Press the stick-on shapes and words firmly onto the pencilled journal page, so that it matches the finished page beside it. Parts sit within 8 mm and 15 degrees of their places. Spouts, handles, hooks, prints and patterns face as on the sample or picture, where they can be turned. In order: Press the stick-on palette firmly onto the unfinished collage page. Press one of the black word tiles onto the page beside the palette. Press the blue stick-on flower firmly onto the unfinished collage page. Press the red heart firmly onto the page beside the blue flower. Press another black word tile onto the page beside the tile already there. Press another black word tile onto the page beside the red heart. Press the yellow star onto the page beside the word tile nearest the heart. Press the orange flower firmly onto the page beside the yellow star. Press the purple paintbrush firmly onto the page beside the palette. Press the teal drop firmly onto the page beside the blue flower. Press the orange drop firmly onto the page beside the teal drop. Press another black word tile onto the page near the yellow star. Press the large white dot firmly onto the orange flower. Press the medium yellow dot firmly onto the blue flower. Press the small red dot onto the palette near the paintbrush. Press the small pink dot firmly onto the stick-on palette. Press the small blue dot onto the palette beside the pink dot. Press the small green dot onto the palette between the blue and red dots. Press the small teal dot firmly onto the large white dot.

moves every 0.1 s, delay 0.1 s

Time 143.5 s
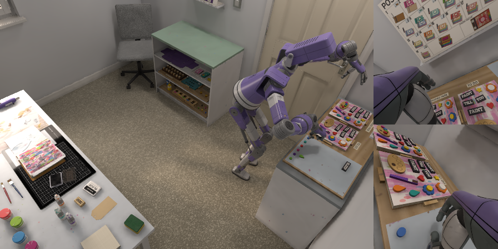C546 R716844548501600500599499488012t517528606i517567607m506544574r490540566e633774508 L772761606500600500415500553096t515512623i521394624m504394625r487393622e768758677

R456510490
R465515492
R479518495
R492518498
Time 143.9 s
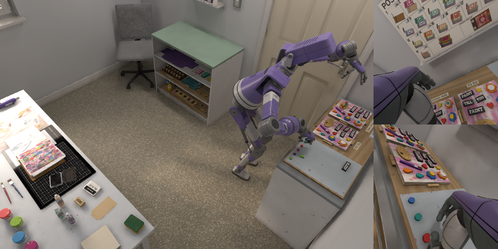C546 R701850545500600500599500489012t517528606i517567607m506544574r490540566e617772511 L772761606500600500415500553096t515512623i521394624m504394625r487393622e768758677

R499511499
hold
hold
R501506500
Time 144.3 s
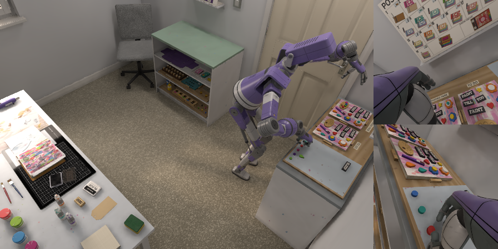C546 R701852545500600500599500489012t517528606i517567607m506544574r490540566e618773511 L772761606500600500415500553096t515512623i521394624m504394625r487393622e768758677

R501513500
R501515500
R500511500
R500507499
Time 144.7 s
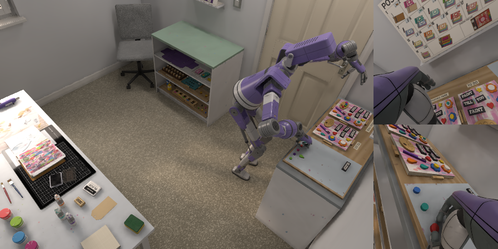C546 R701857545500600500599500489012t517528606i517567607m506544574r490540566e620776511 L772761606500600500415500553096t515512623i521394624m504394625r487393622e768758677

R500505500
hold
Ri500500501
Rt501502500i500498501
Rt500505501i500496501
Ri500496501
